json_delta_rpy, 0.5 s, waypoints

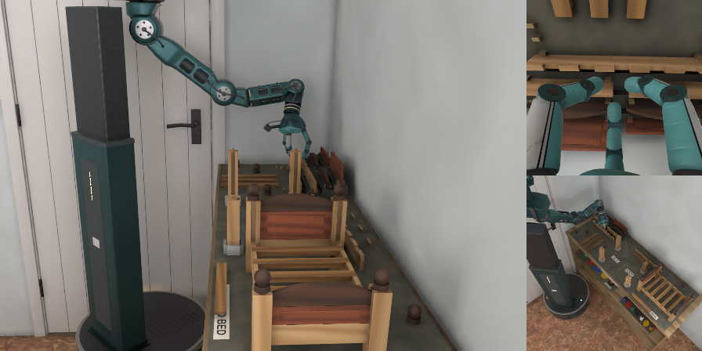R 435 -402 111, 11 -12 -99, 95 31 7, 32, tips 0 -24 153, 20 12 152, -21 12 152. Base. Camera -925 -1512 580, 70 65 -30, 69 -73 2

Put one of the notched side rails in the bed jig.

{"arm": {"position": {"x": 3.2, "y": 14.7, "z": -34.5}, "rotation": {"roll": 0.0, "pitch": -0.5, "yaw": -0.7}, "grip": 0.22, "thumb": {"thumb_x": 0.0, "thumb_y": -0.1, "thumb_z": 0.1}, "index": {"index_x": 0.3, "index_y": 0.0, "index_z": 0.1}, "middle": {"middle_x": 0.0, "middle_y": 0.4, "middle_z": 0.1}}, "base": {"forward": 0.1, "left": 0.0, "turn_left": 0.0}}
